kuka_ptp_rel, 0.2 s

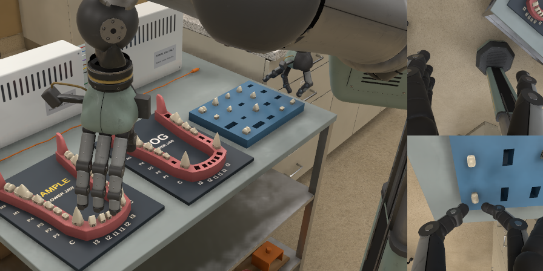R joints 41 98 -108 90 -23 6 115, 151 -660 79, -1 0 -100, 86 -51 -1, 19, tips 0 -19 145, 23 102 129, 0 17 147, -23 101 130. L joints 133 59 -129 125 -78 17 -119, 425 316 403, 0 0 -100, 0 -100 0, 126, tips 0 76 145, 23 -74 147, 0 -74 147, -23 -74 147. Torso joints 902. Base. Camera 203 929 882, 13 -83 -54, -98 -18 5

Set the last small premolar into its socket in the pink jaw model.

R: PTP_REL {A1 -0.44, A2 -1.59, A3 -0.71, A4 -1.59, A5 1.17, A6 0.32, A7 0.49}
R: GRIP(18.8)
L: PTP_REL {A1 -0.04, A2 -0.09, A3 0.01, A4 -0.07, A5 0.03, A6 0.02, A7 0.01}
